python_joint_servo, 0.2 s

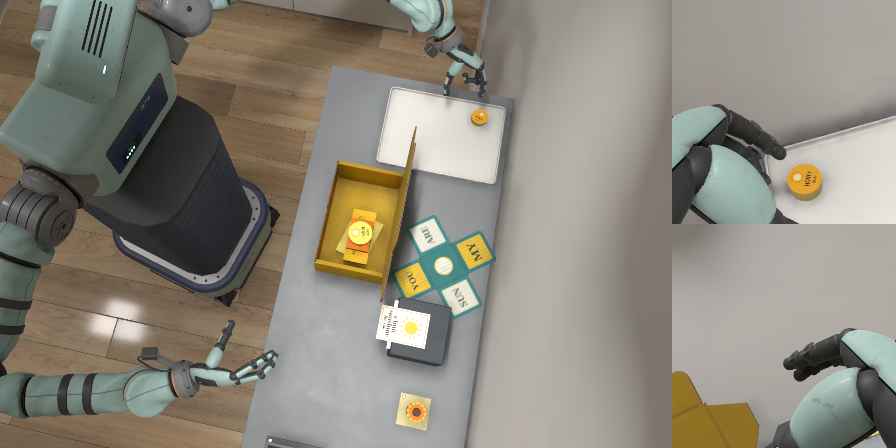R joints 13 82 -8 115 8 17 136, 507 -262 236, 20 97 -13, 95 -15 27, 81, tips 13 -10 103, 18 89 104, 3 90 105. L joints 59 80 -55 74 107 -38 49, 647 438 89, 22 -50 -84, -91 -41 0, 43, tips 13 -1 104, 13 -77 105, 5 -36 62. Torso joints 196. Base. Camera 681 -267 1280, -12 24 -96, 89 45 0
right.servo_j([0.222, 1.430, -0.138, 2.002, 0.137, 0.303, 2.377])
right.gripper.move(0.081)
right.move_thumb(0.013, -0.010, 0.103)
right.move_index(0.018, 0.089, 0.104)
right.move_middle(0.003, 0.090, 0.105)
left.servo_j([1.038, 1.396, -0.956, 1.290, 1.868, -0.668, 0.850])
left.gripper.move(0.043)
left.move_thumb(0.013, -0.001, 0.104)
left.move_index(0.013, -0.077, 0.105)
left.move_middle(0.005, -0.036, 0.062)
torso.move(0.196)
base.move(0.000, 0.000, 0.000)

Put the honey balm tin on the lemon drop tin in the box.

right.servo_j([0.220, 1.429, -0.136, 2.002, 0.136, 0.305, 2.376])
left.servo_j([1.084, 1.251, -0.905, 1.010, 1.980, -0.758, 0.641])
